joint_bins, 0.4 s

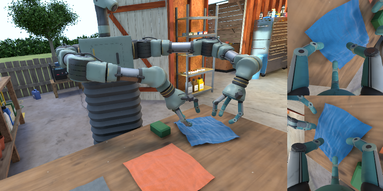R joints 86 -13 -102 73 -104 49 -11, 446 309 88, 4 59 -81, -7 -80 -59, 67, tips 0 -41 146, 36 21 147, -36 21 147. L joints 88 70 -102 75 -88 91 -122, 459 462 69, -3 -43 -90, -6 -90 43, 67, tips 0 42 146, 36 -21 147, -36 -21 146. Torso joints 441. Camera 1052 -10 428, -93 19 -33, 22 97 -8

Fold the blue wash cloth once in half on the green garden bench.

125 123 128 120 130 128 124 120 128 128 128 128 128 128 128 128 128 126 127 129 122 133 132 120 122 128 128 128 128 128 128 128 128 128 128
